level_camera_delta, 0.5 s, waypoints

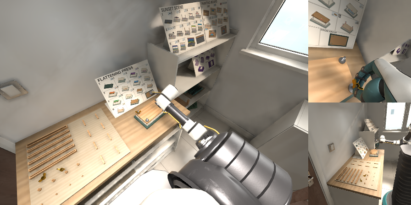R 81 620 584, 0 100 0, 10 0 100, 6, tips 16 34 124, 24 56 125, 7 55 125, -10 43 55, -22 42 51. Base. Head -40 46. Camera 707, 0 72 69, 100 0 0

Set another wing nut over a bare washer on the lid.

R499511500500500500494t501519493i498491496m498489494r500500500l501499501 B500500500
